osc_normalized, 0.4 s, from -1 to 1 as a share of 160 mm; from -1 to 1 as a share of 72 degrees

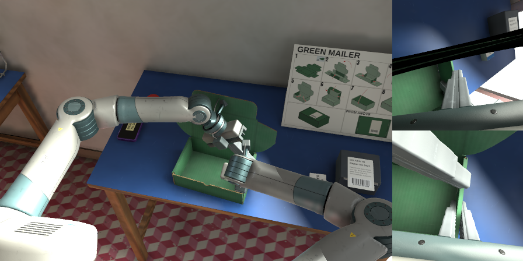R 617 -201 28, 44 -1 -90, -3 -100 0, 8. L 655 -197 97, 3 -61 -79, -5 -79 61, 0. Base. Camera -36 -312 1080, 59 25 -76, 32 -94 -6

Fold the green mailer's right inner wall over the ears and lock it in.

[-0.002, 0.003, -0.011, -0.002, 0.000, 0.000, 0.88, 0.001, 0.012, -0.133, 0.000, 0.000, 0.000, 1.00, 0.000, 0.000, 0.000]
